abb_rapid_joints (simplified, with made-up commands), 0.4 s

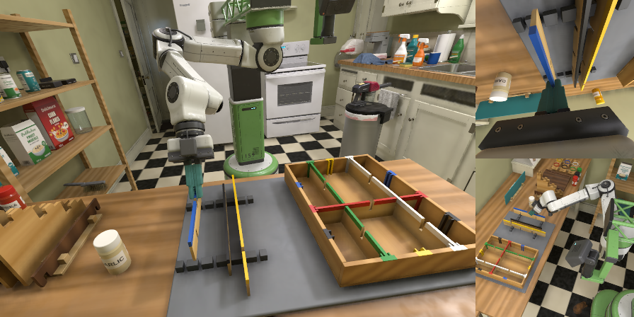R joints 85 102 -111 112 67 -39 47, 846 -333 963, 56 -6 -83, 11 99 0, 4. Torso joints 387. Base. Camera 1243 -296 1247, -87 14 -47, 20 98 -8
MoveAbsJ [85.0,102.4,-111.1,112.4,67.2,-38.9,47.4], v10, fine, tool0;
g_MoveTo 3.7;
Set_torso [387.0];
Set_base [0.0,0.0,0.0];

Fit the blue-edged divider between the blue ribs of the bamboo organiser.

MoveAbsJ [85.1,107.2,-108.4,115.8,76.8,-36.5,37.0], v150, fine, tool0;
g_MoveTo 0.0;
